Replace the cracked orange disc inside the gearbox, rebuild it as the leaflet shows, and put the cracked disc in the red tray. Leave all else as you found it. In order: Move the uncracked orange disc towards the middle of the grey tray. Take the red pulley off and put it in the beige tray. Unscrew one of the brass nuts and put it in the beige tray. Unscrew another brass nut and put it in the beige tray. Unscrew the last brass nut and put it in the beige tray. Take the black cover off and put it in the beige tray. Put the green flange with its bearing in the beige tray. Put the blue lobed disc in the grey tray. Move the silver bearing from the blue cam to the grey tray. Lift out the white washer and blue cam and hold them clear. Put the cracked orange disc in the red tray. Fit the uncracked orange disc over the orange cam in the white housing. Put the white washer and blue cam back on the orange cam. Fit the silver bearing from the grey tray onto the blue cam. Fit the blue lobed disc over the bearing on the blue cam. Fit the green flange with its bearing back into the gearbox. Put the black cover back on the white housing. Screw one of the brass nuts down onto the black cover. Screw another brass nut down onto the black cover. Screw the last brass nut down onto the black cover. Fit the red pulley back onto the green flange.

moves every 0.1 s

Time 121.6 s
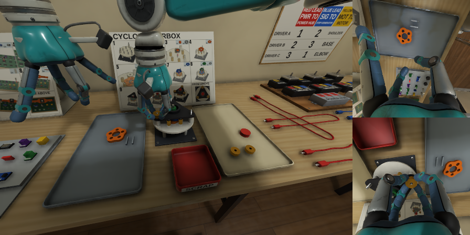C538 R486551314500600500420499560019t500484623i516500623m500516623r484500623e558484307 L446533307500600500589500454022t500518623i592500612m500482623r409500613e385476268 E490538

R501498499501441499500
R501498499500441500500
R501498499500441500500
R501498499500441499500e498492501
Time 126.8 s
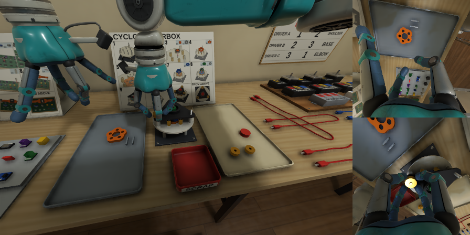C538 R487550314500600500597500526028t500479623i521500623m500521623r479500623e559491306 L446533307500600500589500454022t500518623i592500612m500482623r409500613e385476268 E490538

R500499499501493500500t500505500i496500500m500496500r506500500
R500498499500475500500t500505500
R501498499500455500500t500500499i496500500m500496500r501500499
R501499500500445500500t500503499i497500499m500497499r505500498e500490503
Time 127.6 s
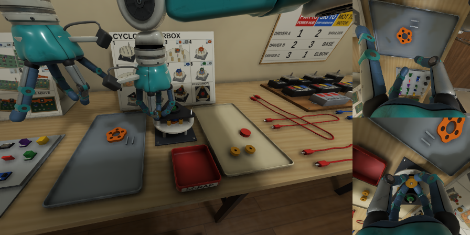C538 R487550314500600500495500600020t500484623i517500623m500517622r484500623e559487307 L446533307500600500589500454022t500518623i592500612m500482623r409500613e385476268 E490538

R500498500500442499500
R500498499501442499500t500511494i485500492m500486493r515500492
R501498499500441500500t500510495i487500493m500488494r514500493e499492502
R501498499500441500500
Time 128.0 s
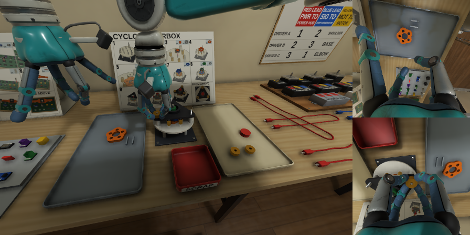C538 R486550314500600500420500560020t500484623i517500623m500517622r484500623e558483307 L446533307500600500589500454022t500518623i592500612m500482623r409500613e385476268 E490538

R500498499500441500500t500510495i486500493m500487493
R501498499500441499500i487500494m500487494
R501498499501441499500i486500493
R501498499500441500500t500511495i484500492m500484492r517500492e499493501
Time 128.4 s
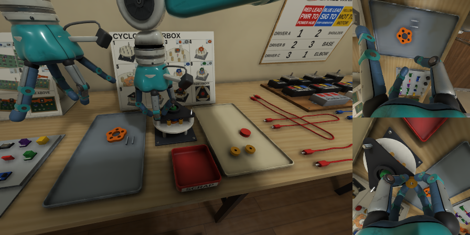C538 R486550314500600501401500486020t500484623i517500622m500517622r484500623e558482307 L446533307500600500589500454022t500518623i592500612m500482623r409500613e385476268 E490538

R501498499500442500500t500513494i482500491m500482491r518500491
R501498499500442500500t500513493i481500490m500482490r520500489
R501498499501441499500i482500490
R501498499501441499500e499496500
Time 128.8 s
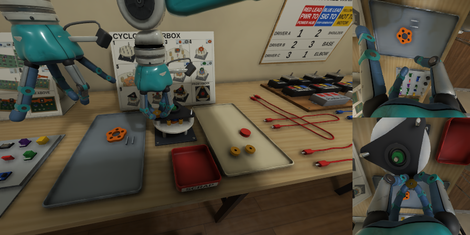C538 R486550314500600501448500414019t500484623i516500622m500517622r484500623e558480308 L446533307500600500589500454022t500518623i592500612m500482623r409500613e385476268 E490538

R501498499500441500500
R501498499500441500500
R501498499500441499500e499495500
R501498499500441499500
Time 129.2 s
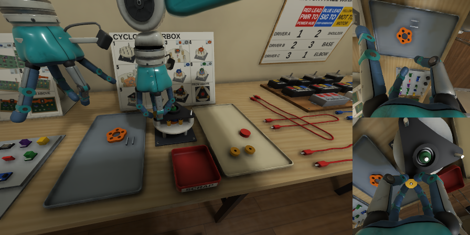C538 R486551314500600500544500410019t500484623i516500622m500516622r484500623e557479308 L446533307500600500589500454022t500518623i592500612m500482623r409500613e385476268 E490538

R501498499500442500500
R501498499500442500500e499495501
R501498499501445500500
R501498499501466500500
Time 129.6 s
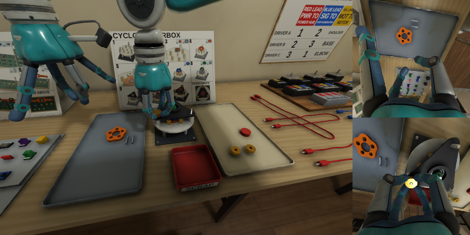C538 R486550314500600501596501471019t500484623i516500622m500516622r484500623e557476308 L446533307500600500589500454022t500518623i592500612m500482623r409500613e385476268 E490538

R501498500500488500500
Rt500512494i485500492m500486493r517500491
Rt500513493i483500491m500484492r519500490
Rt500511495i486500494m500487494r515500493
R501498499500502500500t500504498i495500498m500495498r505500498
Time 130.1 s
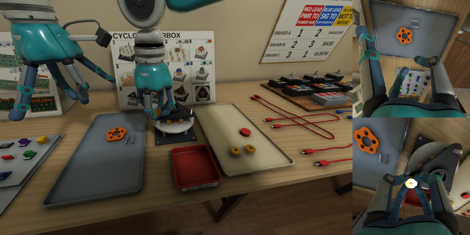C538 R486550314500600500597500475019t500484623i516500622m500516622r484500623e557476308 L446533307500600500589500454022t500518623i592500612m500482623r409500613e385476268 E490538

R501498499500507500500t500499500i501500500m500501500r499500500
R501498500500525500500t500498500i502500500m500502500r498500500
R501499499500545500500t500497500i503500500m500503500r497500500
R501499499500555500500
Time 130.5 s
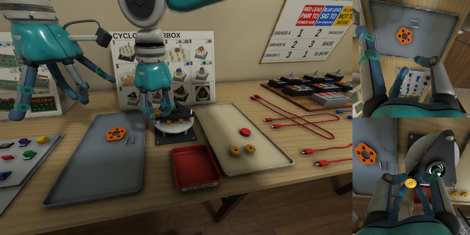C538 R486550314500600500587500450024t500481623i518500623m500518622r481500624e557477308 L446533307500600500589500454022t500518623i592500612m500482623r409500613e385476268 E490538

R500498499500557500500i501500500m500501500e500502499
R499498499500559500500m500499500
R500499499500559500500
R500500499500559500500m500501500r499500499e500502500
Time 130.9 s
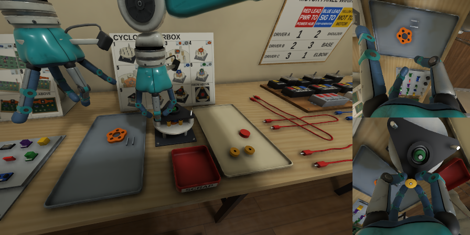C538 R486551314500600500518500402026t500480623i520500623m500519622r480500624e558480308 L446534307500600500589500454022t500518623i592500612m500482623r409500613e385476268 E490538

R500498499500558500500i501500500
R500498499500558500500
R500499499500558500500
R500499499500559501500e500502500
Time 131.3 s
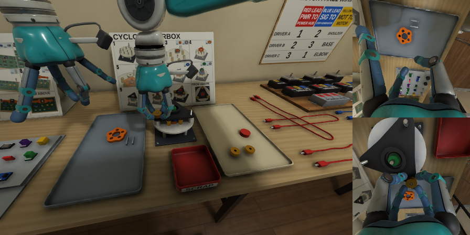C538 R487550314500600500427500432027t500480623i521500623m500520622r479500623e558481308 L446533307500600500589500454022t500518623i592500612m500482623r409500613e385476268 E490538

R500499499500559500500t500499500m500501501
R500498499500559500500
R500499499500558500500
R500498499500558501500
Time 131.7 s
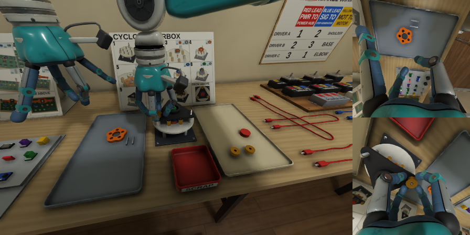C538 R487550314500600500400500503029t500479623i521500623m500521623r479500623e558482307 L446533307500600500589500454022t500518623i592500612m500482623r409500613e385476268 E490538

R500498499500558501500
R501499500500559500500e500503500
R500499499500558500500
R500498499500558500500
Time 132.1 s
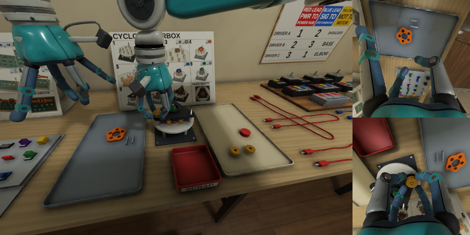C538 R487550314500600500447500585029t500479623i521500623m500521623r479500623e558484307 L446533307500600500589500454022t500518623i592500612m500482623r409500613e385476268 E490538

R500498499500559501500
R500499499500559501500
R500499499500558500500e499504499
R500498499500558500500
